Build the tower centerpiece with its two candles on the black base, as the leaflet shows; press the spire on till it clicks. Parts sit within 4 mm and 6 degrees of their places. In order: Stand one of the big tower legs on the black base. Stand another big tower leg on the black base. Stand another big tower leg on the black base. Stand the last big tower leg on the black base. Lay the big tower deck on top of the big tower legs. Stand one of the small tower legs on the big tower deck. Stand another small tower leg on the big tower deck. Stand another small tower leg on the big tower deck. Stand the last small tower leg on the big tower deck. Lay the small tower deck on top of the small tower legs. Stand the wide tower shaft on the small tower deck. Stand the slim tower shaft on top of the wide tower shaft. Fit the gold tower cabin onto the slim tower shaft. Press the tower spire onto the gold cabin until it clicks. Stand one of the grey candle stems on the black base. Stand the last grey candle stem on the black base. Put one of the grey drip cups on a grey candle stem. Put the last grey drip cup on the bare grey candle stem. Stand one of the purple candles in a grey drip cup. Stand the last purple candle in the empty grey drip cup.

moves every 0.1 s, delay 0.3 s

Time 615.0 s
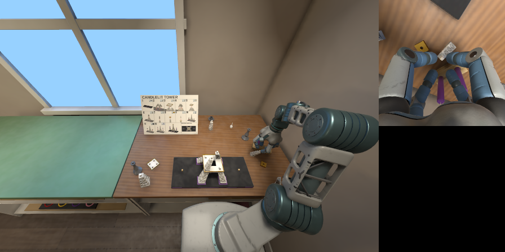C545 R611659362500600500524500597030t500475658i524500658m500524657r475500657e590558303 E500545

R500505500
R500510500
R500514500
R500514501
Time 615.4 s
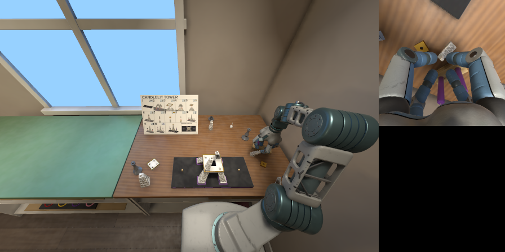C545 R611660362500600500524500597030t500475658i524500658m500524657r475500657e590558303 E500545

R500513500
R500510500
hold
hold
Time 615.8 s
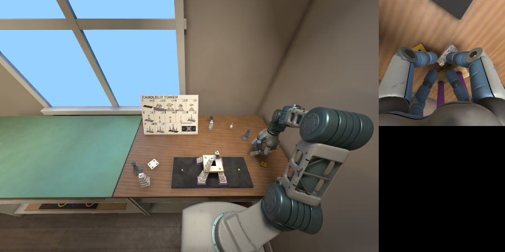C545 R611666362500600500524500597030t500475658i524500658m500524657r475500657e591559306 E500545

R500500500
Rt500505500i494500500m500495500r505500500
hold
Rt500505500i494500500m500495500r505500500
Rt500505500i494500499m500495500r505500500
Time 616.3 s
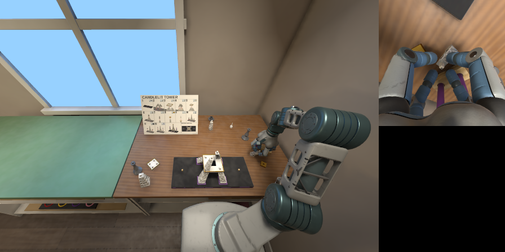C545 R611667362500600500524500597030t500475658i524500658m500524657r475500657e591560307 E500545

Rt500505500i494500499m500495500r505500500
Rt500505500i494500500m500495500r505500500
Rt500505500i495500500m500495500r505500500
Rt500505500i495500500m500495500r505500500
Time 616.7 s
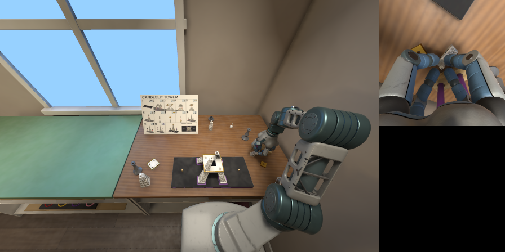C545 R611667362500600500524500597017t500482658i517500658m500518658r482500657e591560307 E500545

Rt500506500i495500500m500495500r505500500
Rt500506500i494500500m500494500r505500500
Rt500502499i497500499m500497499r502500499
Rt500515490i478500485m500477485r523500485
